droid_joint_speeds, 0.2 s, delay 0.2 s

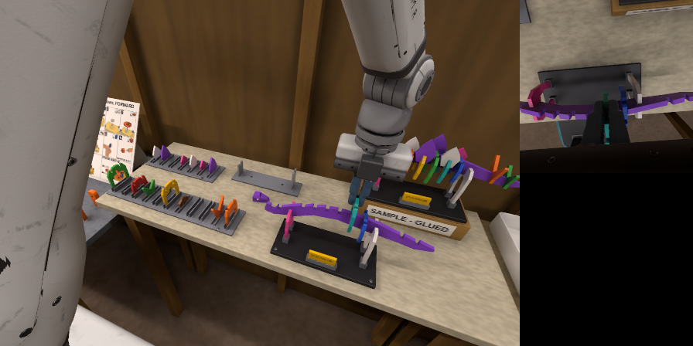R joints 27 25 109 0 47 -27, 500 -226 146, 0 0 -100, 0 -100 0, 5. Torso joints 505. Base. Camera 109 -178 471, 74 29 -61, 37 -93 1

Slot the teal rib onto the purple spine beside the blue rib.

[0.00, 0.05, 0.01, 0.00, -0.05, 0.00, 1.00, 0.000, 0.000, 0.000, 0.00]
